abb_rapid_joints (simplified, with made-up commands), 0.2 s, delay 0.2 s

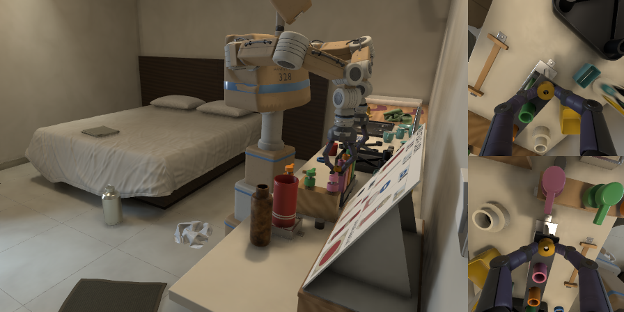R joints 98 20 -117 81 -67 11 -50, 444 -225 150, 0 0 -100, -93 -36 0, 21, tips 0 -19 144, 0 19 145. L joints 98 -11 -117 71 -65 16 45, 393 25 149, 0 0 -100, 64 77 -1, 21, tips 0 19 145, 0 -18 145. Torso joints 589. Base. Camera 858 -1225 544, -63 70 -33, 74 67 1
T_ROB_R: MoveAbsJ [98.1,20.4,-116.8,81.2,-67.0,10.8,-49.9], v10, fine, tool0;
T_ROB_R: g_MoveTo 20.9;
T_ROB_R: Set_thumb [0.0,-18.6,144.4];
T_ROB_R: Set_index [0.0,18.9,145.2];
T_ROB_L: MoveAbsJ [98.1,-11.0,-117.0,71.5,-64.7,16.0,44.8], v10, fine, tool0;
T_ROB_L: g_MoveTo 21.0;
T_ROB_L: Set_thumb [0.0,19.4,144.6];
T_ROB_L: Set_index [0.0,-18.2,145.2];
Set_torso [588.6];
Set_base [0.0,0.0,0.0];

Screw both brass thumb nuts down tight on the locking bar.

T_ROB_R: MoveAbsJ [95.1,20.9,-111.4,79.6,-71.4,7.7,-0.9], v150, fine, tool0;
T_ROB_R: g_MoveTo 6.2;
T_ROB_R: Set_thumb [0.0,12.1,127.6];
T_ROB_R: Set_index [0.0,-27.1,115.2];
T_ROB_L: MoveAbsJ [101.2,-13.0,-123.5,72.5,-58.2,20.7,-3.1], v150, fine, tool0;
T_ROB_L: g_MoveTo 6.3;
T_ROB_L: Set_thumb [0.0,-12.6,127.6];
T_ROB_L: Set_index [0.0,26.1,115.9];
Set_torso [591.1];
Set_base [0.0,0.2,0.0];
